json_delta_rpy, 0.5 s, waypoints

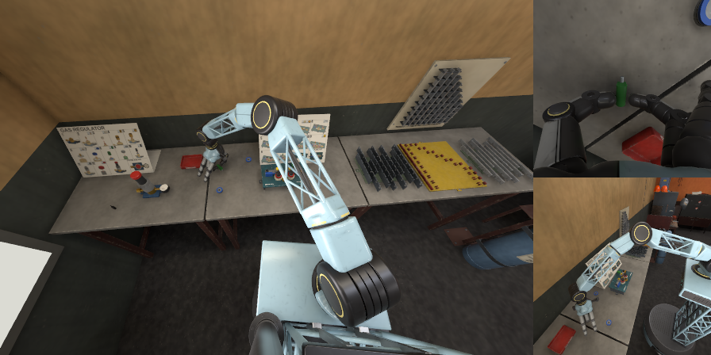R 682 555 876, -1 0 -100, -80 60 1, 19, tips 0 -22 158, 30 124 157, 0 20 160, -30 125 157. Base. Camera 11 209 1768, 56 4 -83, 7 -100 0

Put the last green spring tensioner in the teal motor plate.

{"arm": {"position": {"x": 0.1, "y": -0.2, "z": -8.1}, "rotation": {"roll": 0.1, "pitch": -0.1, "yaw": 0.0}, "grip": 0.09, "thumb": {"thumb_x": 0.0, "thumb_y": 4.0, "thumb_z": 0.0}, "middle": {"middle_x": 0.0, "middle_y": -4.0, "middle_z": 0.0}, "ring": {"ring_x": 0.0, "ring_y": -0.1, "ring_z": 0.1}}, "base": {"forward": 0.0, "left": 0.1, "turn_left": 0.0}}
